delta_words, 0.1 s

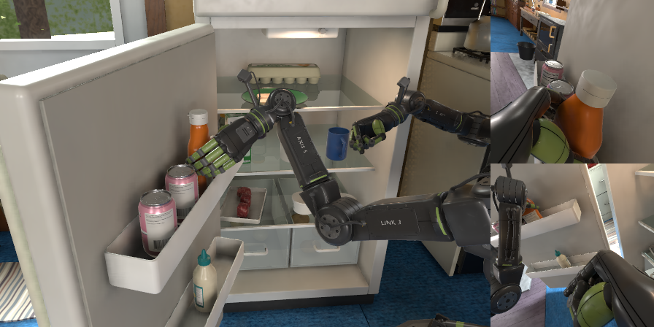R 314 424 979, -28 52 -81, -92 8 37, 0, tips 21 44 80, 17 48 125, 6 43 74, -10 41 66, -23 39 60. L -105 371 821, -80 59 13, 21 7 98, 69, tips 18 2 125, 20 -81 125, 4 -84 126, -13 -81 122, -27 -80 109. Camera 1237, 0 43 90, 100 0 0

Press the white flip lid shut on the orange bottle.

R right 0t501499500i500501500m500500500r500500501l500500500 L up 1 tipaway 0 close 14t495471500i500519497m500510499r501506500l500500500
